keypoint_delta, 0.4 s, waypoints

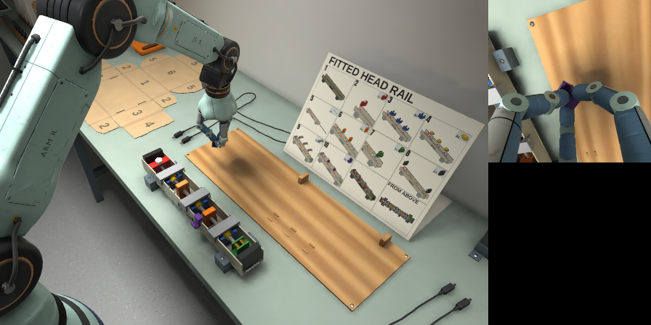R -83 650 807, -7 100 5, 99 7 -12, 10, tips 0 -9 143, 14 4 145, -14 5 145. Base. Camera 752, -1 67 74, 100 2 0

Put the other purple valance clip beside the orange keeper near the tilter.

R429499419520503478496500502t500504498i485497493m515497493
